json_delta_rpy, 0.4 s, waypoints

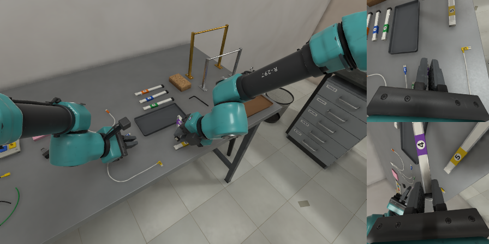R 647 9 99, 54 46 -71, -46 -55 -70, 17. L 683 172 74, 34 -72 -61, -91 -10 -40, 7. Camera 287 159 575, 63 -27 -73, -34 -94 5

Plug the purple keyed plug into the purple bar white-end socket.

{"right": {"position": {"x": -26.8, "y": 21.8, "z": 10.0}, "rotation": {"roll": 12.9, "pitch": -2.8, "yaw": 10.0}, "grip": 0.00}, "left": {"position": {"x": -1.0, "y": 7.5, "z": 8.8}, "rotation": {"roll": -4.9, "pitch": -11.8, "yaw": -7.4}, "grip": 0.00}}
